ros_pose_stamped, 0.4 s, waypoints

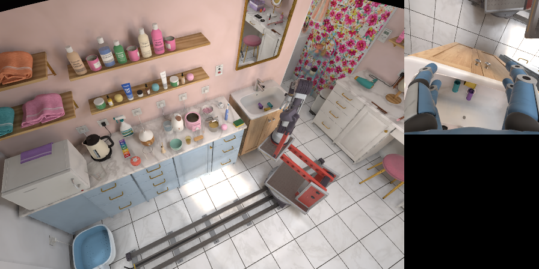R 463 -318 228, 1 -2 -100, 3 100 -2, 126, tips 18 -72 147, 18 72 147, -18 72 147, -18 -72 147. Base. Camera 38 1367 1765, 41 -43 -80, -73 -69 -1
pose: {position: {x: 0.4633, y: -0.3180, z: 0.2281}, orientation: {x: 0.014, y: 1.000, z: -0.012, w: 0.004}}
gripper: {position: 0.1261}
thumb: {thumb_x: 0.0184, thumb_y: -0.0721, thumb_z: 0.1468}
index: {index_x: 0.0184, index_y: 0.0718, index_z: 0.1469}
middle: {middle_x: -0.0184, middle_y: 0.0718, middle_z: 0.1469}
ring: {ring_x: -0.0184, ring_y: -0.0718, ring_z: 0.1469}
base: {forward: 0.0000, left: 0.0000, turn_left: 0.000}

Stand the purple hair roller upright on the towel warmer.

pose: {position: {x: 0.5589, y: -0.3182, z: 0.2026}, orientation: {x: 0.070, y: 0.995, z: -0.063, w: 0.022}}
gripper: {position: 0.0985}
thumb: {thumb_x: 0.0184, thumb_y: -0.0574, thumb_z: 0.1469}
index: {index_x: 0.0184, index_y: 0.0554, index_z: 0.1471}
middle: {middle_x: -0.0184, middle_y: 0.0554, middle_z: 0.1471}
ring: {ring_x: -0.0184, ring_y: -0.0554, ring_z: 0.1471}
base: {forward: -0.0001, left: -0.0001, turn_left: 0.000}
